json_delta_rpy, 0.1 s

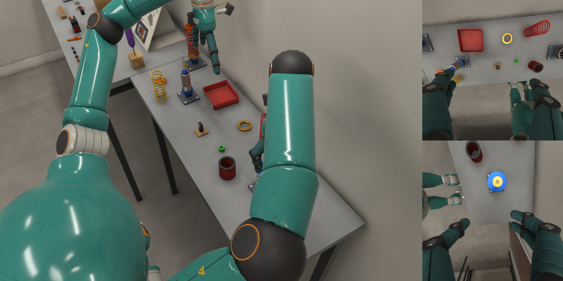R 501 -8 239, 0 0 -100, 100 3 0, 71, tips 0 -49 146, 12 39 147, -12 39 147. L 476 384 274, 0 0 -100, 0 -100 0, 126, tips 0 75 145, 12 -74 147, -12 -74 147. Base. Camera 240 -401 826, 18 64 -75, 94 -34 -7

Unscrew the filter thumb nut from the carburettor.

{"right": {"position": {"x": 1.8, "y": 8.7, "z": -5.7}, "rotation": {"roll": 0.0, "pitch": -0.1, "yaw": -10.7}, "grip": 0.41, "thumb": {"thumb_x": 0.0, "thumb_y": 2.4, "thumb_z": 0.0}, "index": {"index_x": 0.0, "index_y": -3.3, "index_z": 0.1}, "middle": {"middle_x": 0.0, "middle_y": -3.3, "middle_z": 0.1}}}
